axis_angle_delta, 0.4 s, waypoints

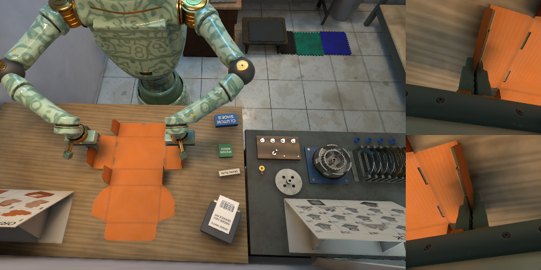R 530 -182 50, 0 -1 -100, 0 -100 1, 2. L 527 191 50, 0 1 -100, 1 -100 -1, 2. Base. Camera 893 291 984, -41 -2 -91, -1 100 -1

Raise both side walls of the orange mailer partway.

right position: -0.1 0.9 2.7; rotation: 0.96 -0.02 0.28 0.5; gripper: 0.0
left position: 0.0 -0.8 2.7; rotation: -0.94 0.03 0.33 0.6; gripper: 0.0
base: 0.0 0.0 0.0
